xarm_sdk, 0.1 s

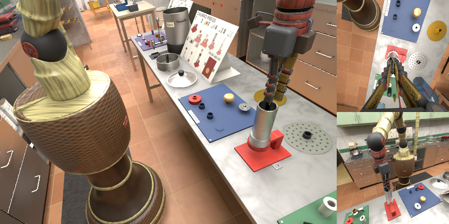R 717 -177 258, 0 0 -100, 76 65 0, 10. Base. Camera 518 -597 584, -14 75 -65, 99 6 -14
arm.set_servo_cartesian([717.3, -176.6, 258.0, 179.8, -0.1, 130.4])
arm.set_gripper_position(62)
base.move(0.0, 0.0, 0.0)

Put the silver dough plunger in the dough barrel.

arm.set_servo_cartesian([717.1, -176.5, 255.2, 179.7, -0.1, 130.4])
arm.set_gripper_position(2)
